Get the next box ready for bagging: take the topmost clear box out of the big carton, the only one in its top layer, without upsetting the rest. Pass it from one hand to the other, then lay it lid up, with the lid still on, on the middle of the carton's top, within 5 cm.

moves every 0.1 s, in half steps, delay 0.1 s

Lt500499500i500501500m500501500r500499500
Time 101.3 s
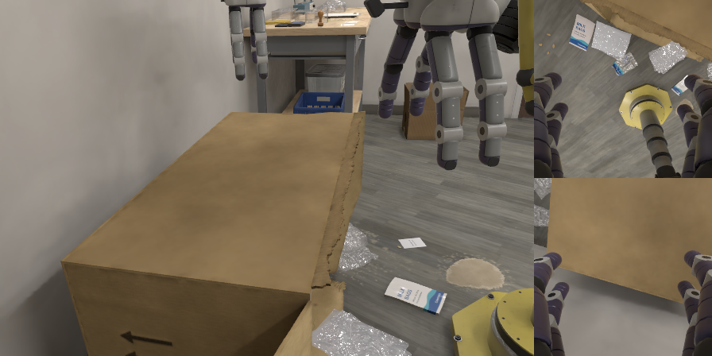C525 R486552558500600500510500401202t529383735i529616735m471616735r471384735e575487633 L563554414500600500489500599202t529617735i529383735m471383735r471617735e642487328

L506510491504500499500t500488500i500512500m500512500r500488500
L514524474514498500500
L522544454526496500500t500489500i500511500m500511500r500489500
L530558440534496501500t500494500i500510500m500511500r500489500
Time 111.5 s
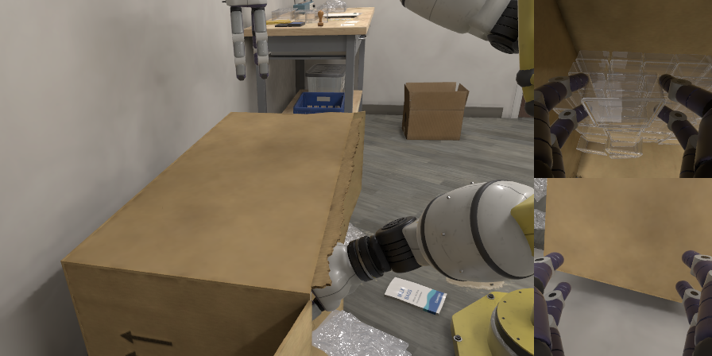C525 R487552557501600496508496400195t529390735i529610735m471610735r471390735e575488635 L491658437415550517520500598116t529572735i529430734m471430734r471571735e618548343

R537514487471516488500t500505500i500496500m500496500r500504500 L607496477508496494500
R539514486471518488500t500496501i500497501m500497501r500503501 L610492478518492491500
R541514485470518487500t500506503i500484503m500484503r500516503 L609488483524488486500e555502430
R541512485470518487500t500499500i500497500m500497500r500503500 L607482487527486482500e555500435
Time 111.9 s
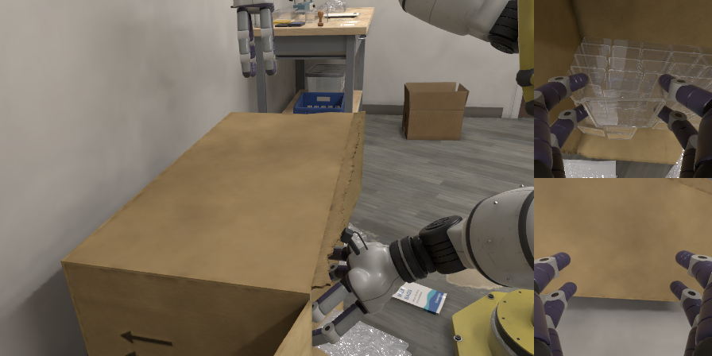C525 R494555554505597478495479402178t529397735i529602735m471602735r471398735e579494646 L513657433417552518517494598116t529572735i529430734m471430734r471571735e626547331

R539514486470516487500t500510501i500487502m500487502r500513502 L603472492528484481500
R541514485468516488500t500499498i500509498m500509498r500491498 L600464496530484480500
R542514484470516487500 L592458502530484480500
R543516486468518485500 L588450507529484479500
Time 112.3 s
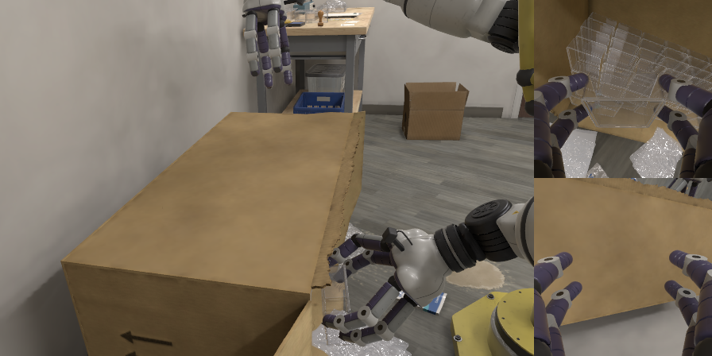C525 R504557549508589456479458411167t529402736i529594736m471594736r471406736e587505661 L537651431422559520502470595116t529572735i529430734m471430734r471571735e640545315

R542514484468516485500 L583440513529484479500
R542514484468516485500 L574434518527484480500
R544514483468516485500 L567430525527484480500
R547516484468516485500 L560426530529482479500
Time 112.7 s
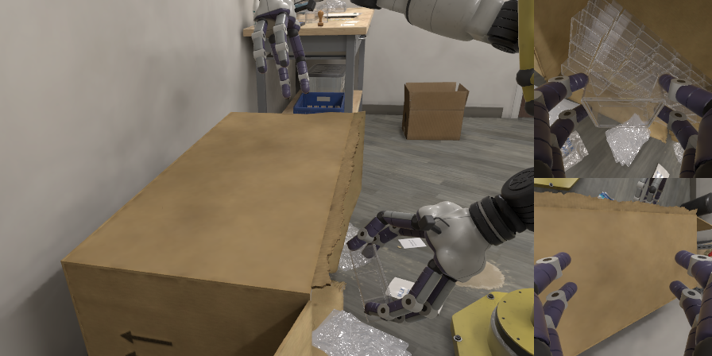C525 R512559545510579440466446423176t529399735i529601735m471601735r471399735e593512670 L552641433428565524487454588116t529572735i529430734m471429734r471571735e646540310

R544514483470516487500 L549422535529482479500
R546514482471516485500 L540418538527484480500
R547514481470516484500 L531414544527484480500
R547514481470516484500 L525412548527482480500
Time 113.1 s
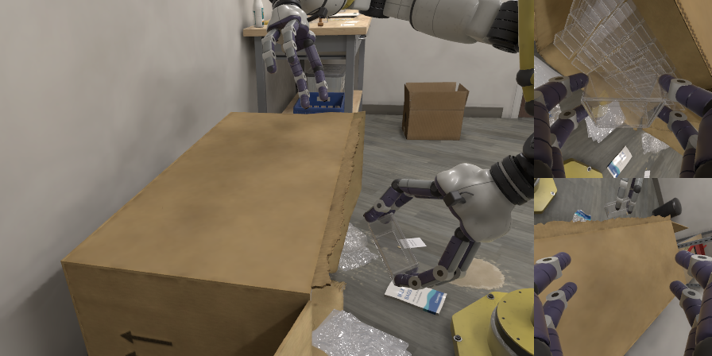C525 R521562540508565425452436440176t529399735i529601735m471601735r471399735e603521680 L563626440434569528469440574116t529572735i529430734m471429734r471571735e649533307

R547514481470518484500 L514410553527482480500
R547512481472518483500 L504412557526484478500
R551514479472518483500 L494410564526484478500
R551512479473516484500 L484412566526482478500
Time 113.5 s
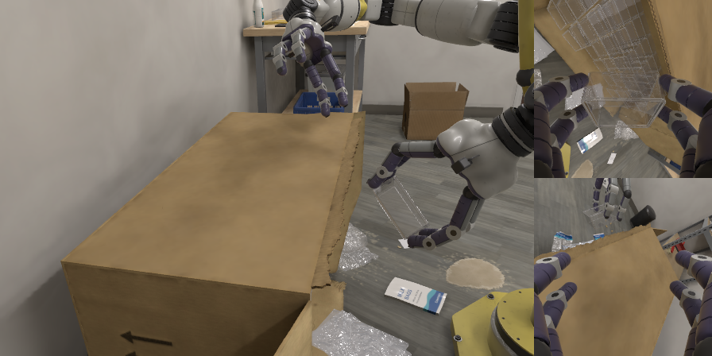C525 R530564535504549413438432460176t529399735i529601735m471601735r471399735e614529688 L567608450440573533450434556116t529572735i529430734m471429734r471571735e646524310

R552514477473516484500 L475418567525482479500
R554512476473518482500 L469420569526482478500
R554510476475520480500 L460424570525482479500
R556510473476520482500 L451428571525482479500
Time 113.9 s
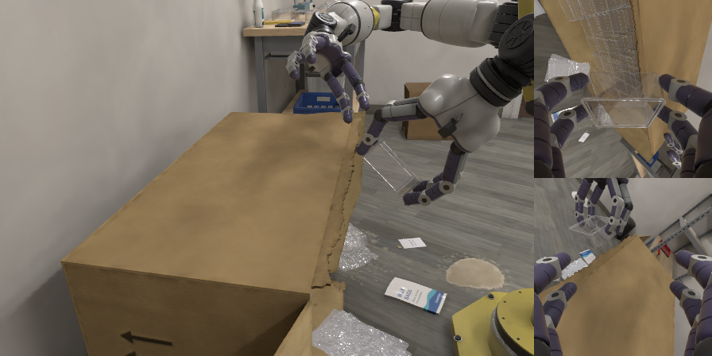C525 R542565529495530405425436484176t529399735i529601735m471601735r471399735e627536696 L562589466449577539430437534116t529572735i529430734m471429734r471571735e636514322

R556508473479518483500 L445436570523482480500
R556508473481518482500 L443442566523482480500
R548504478485516484500 L450454555518484483500
R535504484488512489500 L460468541514488488500
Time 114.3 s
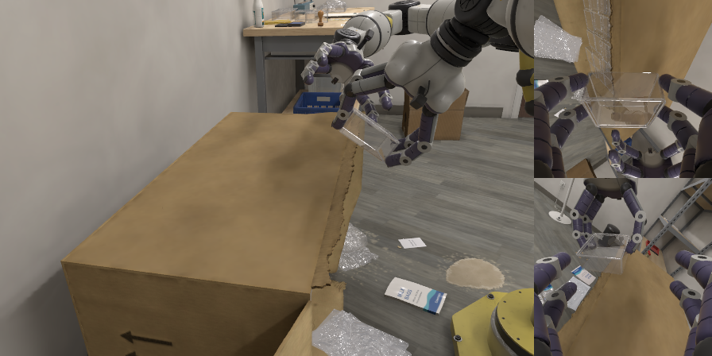C525 R551566523486518403417444502176t529399735i529601735m471601735r471399735e634538698 L553577479456578544418445517116t529572735i529430734m471429734r471571735e629512331

R521502491 L475484524
L490496507504498502500
hold
hold
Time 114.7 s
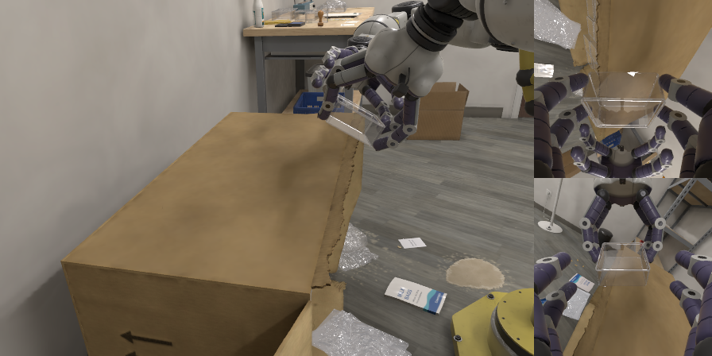C525 R556566521481514403415448510176t529399735i529601735m471601735r471399735e637539700 L548573485459579546414450509116t529572735i529430734m471429734r471571735e625511337

hold
hold
R495504474t500516500i500488500m500488500r500511500
R490508449499500498500
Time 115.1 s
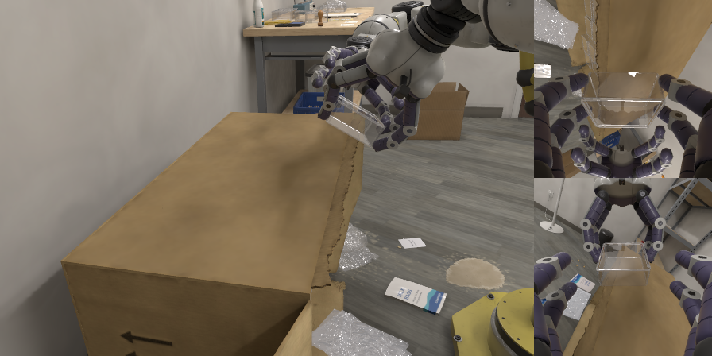C525 R556566521481514403415448509176t529399735i529601735m471601735r471399735e637539700 L548573485458578546415448509116t529572735i529430734m471429734r471571735e625512336

R485514426i500488500m500488500r500512500
R484514422t500503500i500488500m500488500r500512500 L500500500
R487514429i500488500m500488500r500512500e419490460
R489510447t500502500i500488500m500488500r500512500e442496466
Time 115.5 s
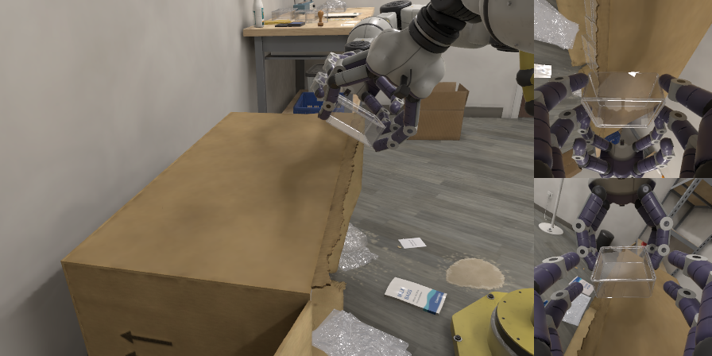C525 R553568508482514403414449509146t529415735i529587735m471587735r471413735e622538693 L548573485458578546415448509116t529572735i529430734m471429734r471571735e625512336

R495504474500502500500t500506500i500488500m500488500r500512500
Rt500508500i500488500m500488500r500512500
R500498500t500509500i500495500m500495500r500505500
Rt500509500i500495500m500502500r500501500
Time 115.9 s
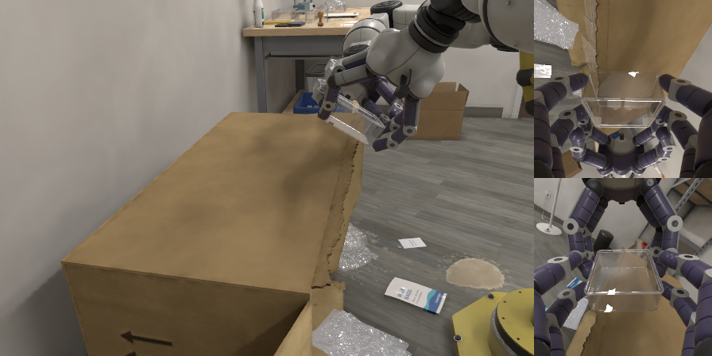C525 R552570501481514403414449509123t529422735i529570735m471573735r471428735e614538689 L548573485458578546415448509116t529572735i529430734m471429734r471571735e625512336

R500500500t500509500
Rt500497500i500498500m500498500r500502500
Rt500499500i500493500m500490500r500509500
R500500500t500503500i500486499m500482499r500516499
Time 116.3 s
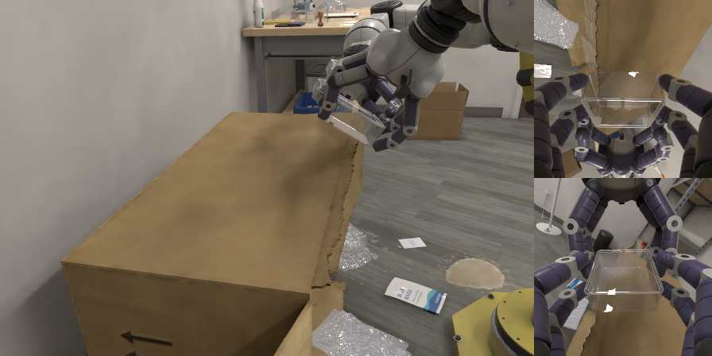C525 R552570501481514403414449509115t529427735i529567735m471574735r471428735e614538689 L548573485458578546415448509116t529572735i529430734m471429734r471571735e625512336

Rt500511499i500481498m500478498r500521498
hold
Rt500504500i500494499m500481499r500518499 Lt500491499i500515499m500515499r500484499
R498500501t500498500i500516501m500494500r500504500 L497500499t500497500i500505500m500505500r500495500
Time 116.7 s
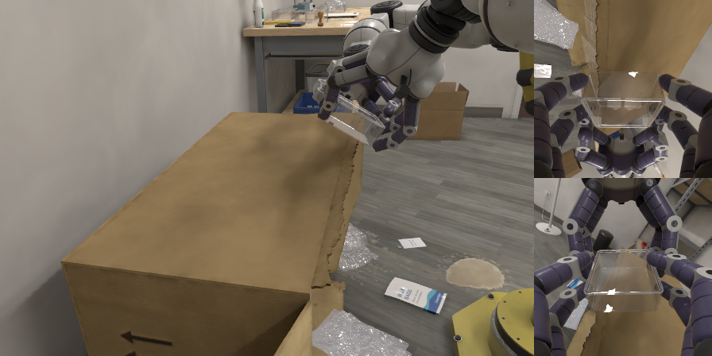C525 R552570501481514403414449509087t529436734i529549733m471572734r471430734e614538689 L548573485458578546415448509116t529572735i529430734m471429734r471571735e625512336

R496500501i500518502m500493500r500505500 L496500501t500501500i500499500m500499500r500501500
R496500501t500498500m500492500 L496500501t500503500i500497500m500497500r500503500
R496500501m500490500r500507500 L497498499t500505500i500495500m500495500r500505500
Rr500508500 L506486491t500518500i500483500m500483500r500517500
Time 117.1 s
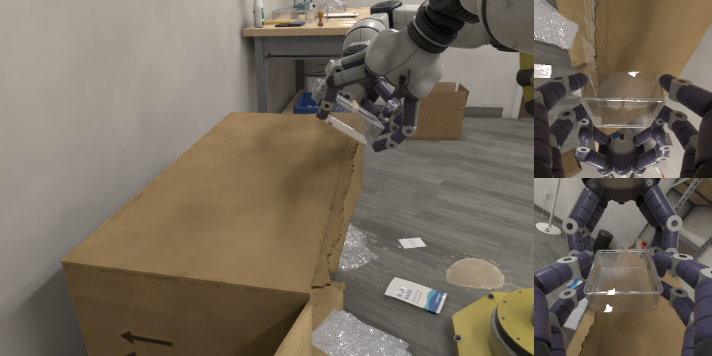C525 R551570501481514403414449509106t529434734i529565735m471572735r471429735e614538689 L547573485458578546415449509120t529573734i529427734m471427734r471573735e625512336

R497500499m500489500r500509500 L517470482t500522500i500475500m500475500r500524500
Rm500488500r500511500 L528450470t500516500i500480500m500481500r500519500e529472471
R496500501m500487500 L535440465t500508500i500490500e536464467
R485504503498504494500r500513500 L539428457e542462462
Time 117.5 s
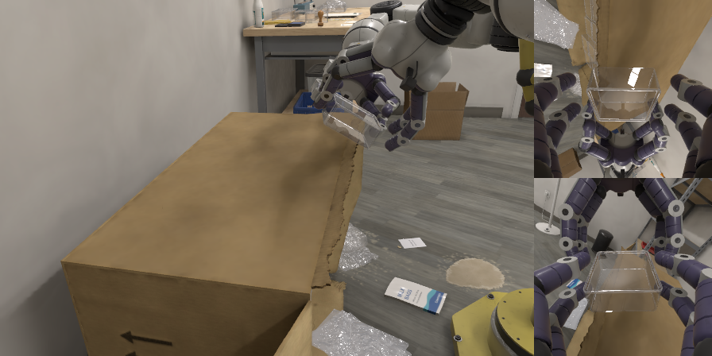C525 R550570501481514403414449509107t529434734i529566735m471571735r471428735e614538689 L551566480457578546415448508166t529595735i529404735m471404735r471596735e630507331

R471504503498510489500m500486499r500514499 L542426458e540468466
R446510505498518482500m500485499r500515499 L541428456499500498500e541468468
R422512509497522478500r500516499 L538434460e540472469
R410514512496524476500m500484499r500517499 L531446467e532476476
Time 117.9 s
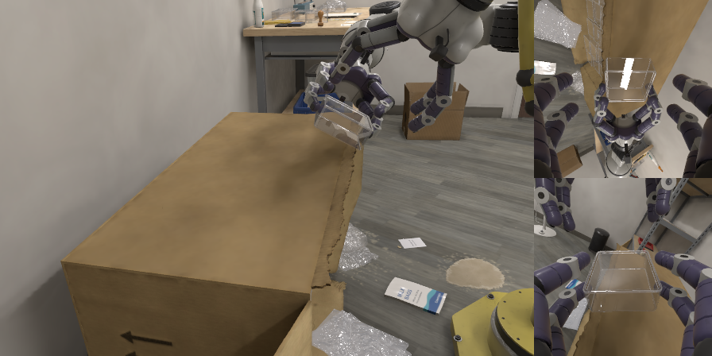C525 R544571502476514404412456516107t529434734i529566735m471571735r471428735e612538688 L558553473457577546415448508169t529597735i529403735m471404735r471597735e637502325

R405518512496526476500m500483499r500518499 L523460477e523482485
R405520512496528476500r500519499 L511478488
R407520511495530477500m500482499r500520499
R405522512495530477500m500481498
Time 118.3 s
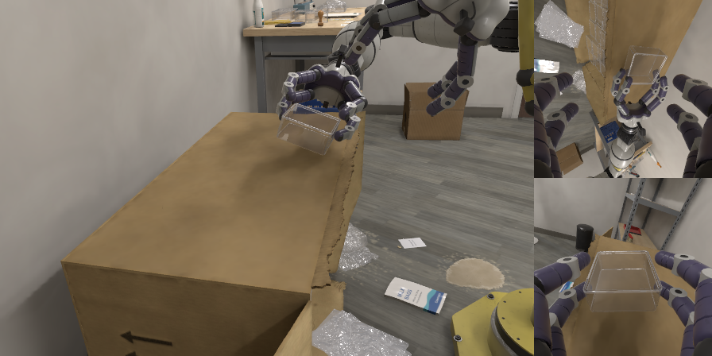C525 R522575504461518410409475534107t529434734i529566735m471571735r471428735e606540684 L564544467457578546415448508169t529597735i529403735m471404735r471597735e643498321

R410526512496528476500m500480498r500521498
R410528512496530476500r500522498
R415532508496528479500m500479498r500523498e471538474
R427536510497526481500m500478498r500524498e476546478
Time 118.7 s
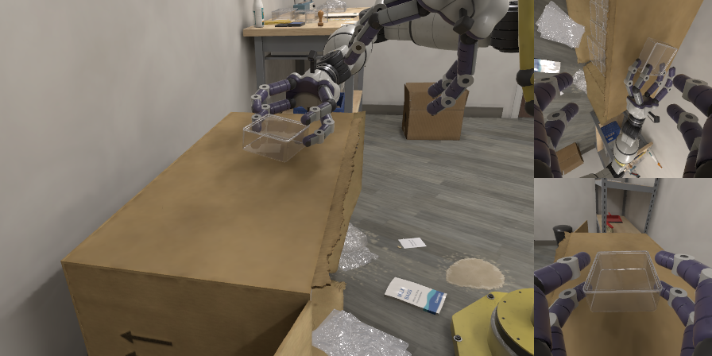C525 R505580507450522416414490550107t529434734i529566735m471570735r471429735e601542680 L564544467457578546415448508169t529597735i529403735m471404735r471597735e642498321

R448534508497520485500e481542479
R473532503m500477498r500525498e492534491
R489526502m500476498r500526498e499532496
R501526502m500475497r500527497
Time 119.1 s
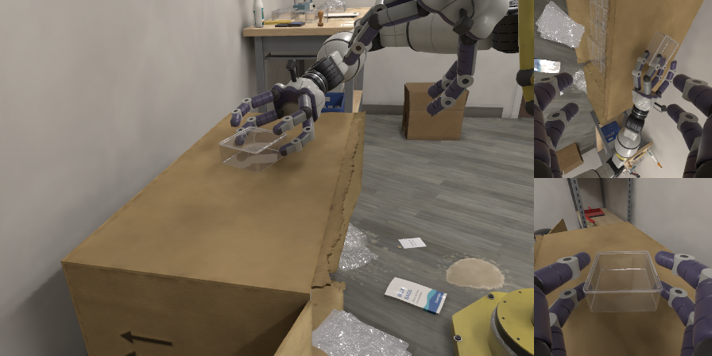C525 R492588508442527423420501560107t529434734i529566735m471571735r471429735e597549676 L563544468457578546415448508169t529597735i529403735m471404735r471597735e642498321

R500520500r500528497
R500510500m500474497
R500504500500502500500m500473497r500529497
Rm500472497r500530497
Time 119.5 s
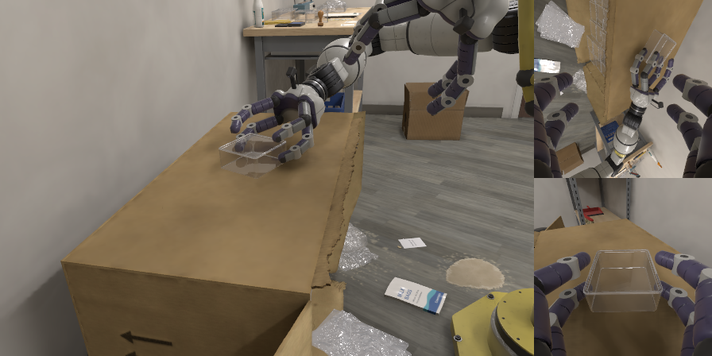C525 R492592508441526423421500561107t529434734i529566735m471571734r471429734e597554676 L564544467457578546415448508169t529597735i529403735m471404735r471597735e642499321

hold
Rt500493500i500507500m500478498r500524498
Rt500481500i500519499m500492500r500511500
Rt500471500i500530500m500507503r500495503
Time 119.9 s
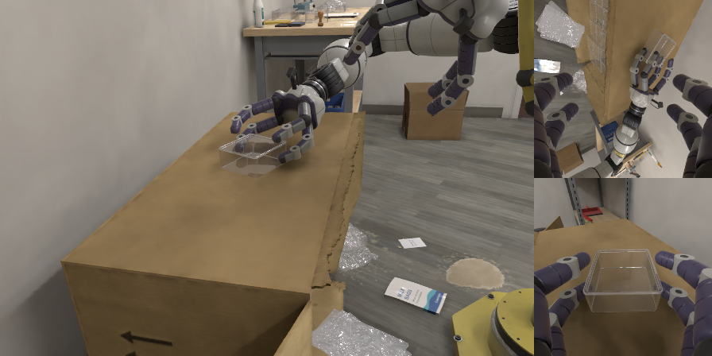C525 R492592508441526424421500561114t529430734i529570735m471571735r471429734e597554676 L564544468457578546415448508169t529597735i529403735m471404735r471597735e642499321

Ri500526500m500514503r500488503
Rt500486500m500518502r500483503
Rt500493500m500519499r500480499
Rm500515497r500484497
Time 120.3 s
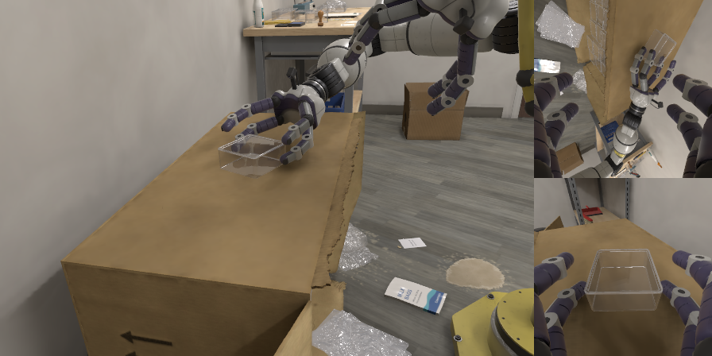C525 R492592508441526424421500561170t529403735i529598735m471586738r471416738e597554676 L564544468457578546415448508169t529597735i529403735m471404735r471597735e642499321

Rr500489497
Rt500501500r500494498
hold
hold
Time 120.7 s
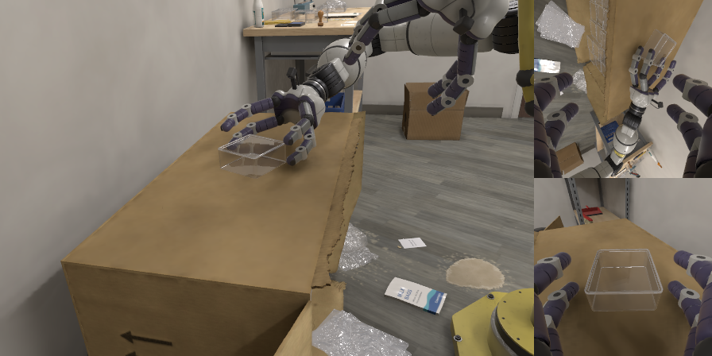C525 R492592508441526424421500561172t529401735i529599735m471598735r471402735e597554676 L564544468457578546415448508169t529597735i529403735m471404735r471597735e642499321

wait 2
R501498502
R503496505
R514490517
R526482533
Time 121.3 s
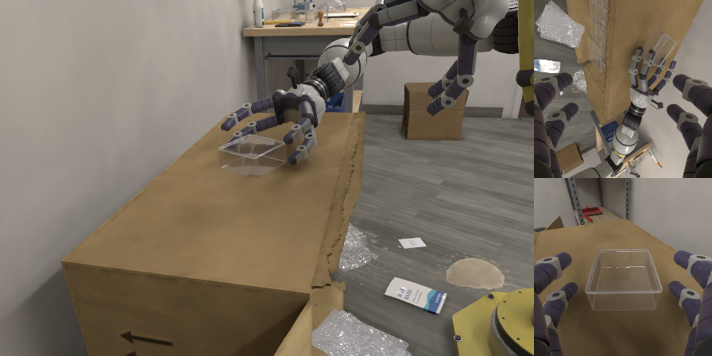C525 R494591510441526424421500561172t529401735i529599735m471598735r471402735e598553677 L563544467457578546415448508169t529597735i529403735m471404735r471597735e642499321

R540472553
R550466565
R556460573
R557456575
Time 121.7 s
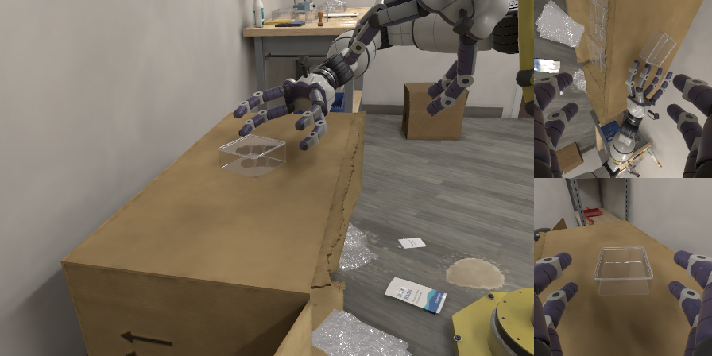C525 R502585520440526424422500562172t529401735i529599735m471598735r471402735e608549684 L563544468457578546415448508169t529597735i529403735m471404735r471597735e642499321

R555454572
R551454567
R544460555
R531472537
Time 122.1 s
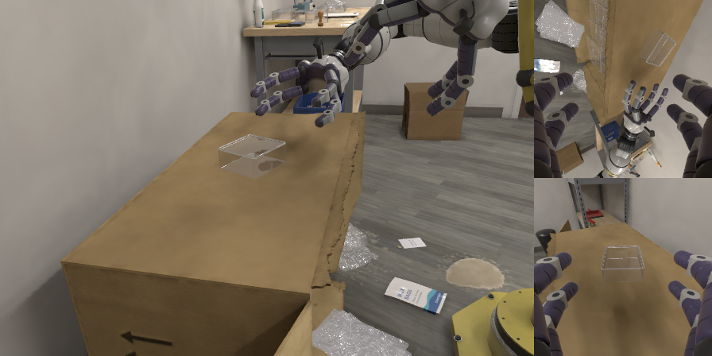C525 R514575536440526424422500562172t529401735i529599735m471598735r471401735e630540697 L564544468457578546415448508169t529597735i529403735m471404735r471597735e642499321

R515484519
hold
R499500498
hold
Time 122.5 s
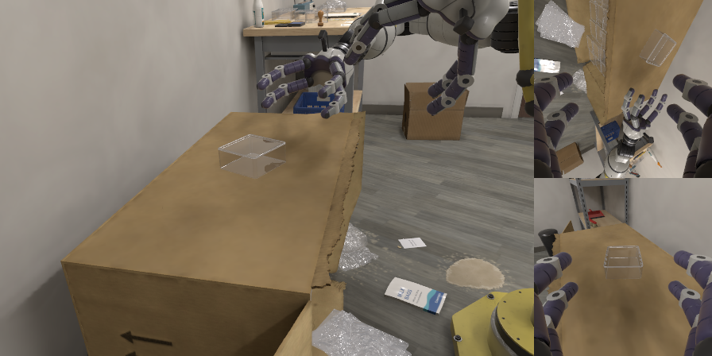C525 R516573539441526424421500562172t529401735i529599735m471598735r471401735e634539699 L564544467457578546415448508169t529597735i529403735m471404735r471597735e642499321

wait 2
L500500500
hold
R501500502
hold
R500500500
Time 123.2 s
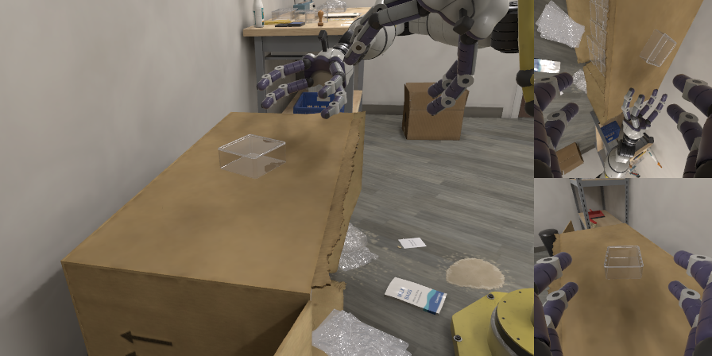C525 R516573539441526424421500562172t529401735i529599735m471598735r471401735e634539699 L564544468457578546415448508169t529597735i529403735m471404735r471597735e642499321

hold
hold
hold
hold
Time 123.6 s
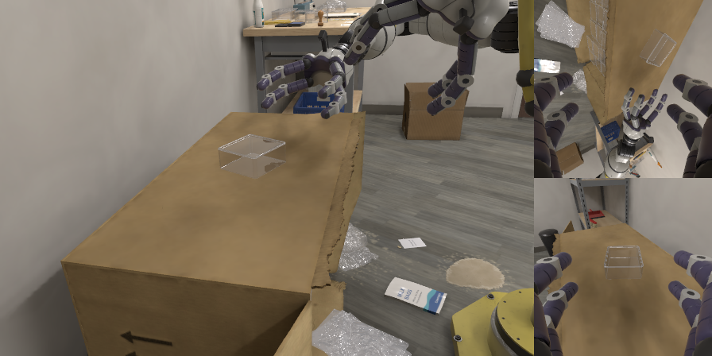C525 R516573539441526424421500561172t529401735i529599735m471598735r471401735e634539698 L564544468457578546415448508169t529597735i529403735m471404735r471597735e642499321

hold
hold
hold
hold
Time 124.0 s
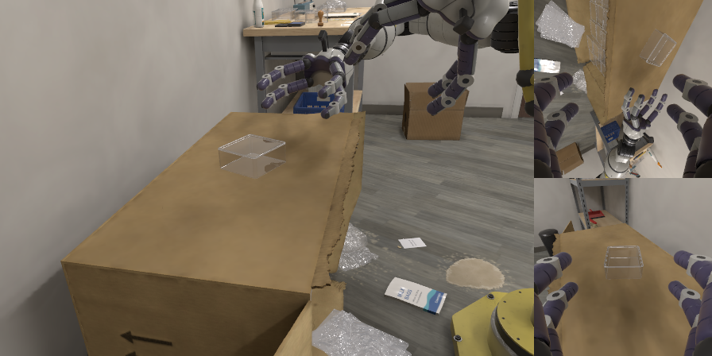C525 R516573539441526424421500561172t529401735i529599735m471598735r471401735e634539698 L564544468457578546415448508169t529597735i529403735m471404735r471597735e642499321

done
